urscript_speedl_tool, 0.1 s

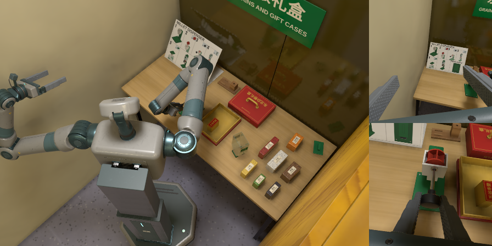R -100 1685 1082, 47 75 48, 72 0 -70, 36. L -689 1225 979, 55 37 75, 83 -24 -50, 128. Base. Camera 1848, -4 87 50, 100 4 0

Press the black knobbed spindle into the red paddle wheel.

speedl(in_tool([0.010, -0.007, 0.006, 0.00, 0.00, 0.00]), a=5) # right
rq_move(207) # right
speedl(in_tool([0.000, 0.000, 0.000, 0.00, 0.00, 0.00]), a=5) # left
rq_move(0) # left
set_base([0.000, 0.000, 0.00])
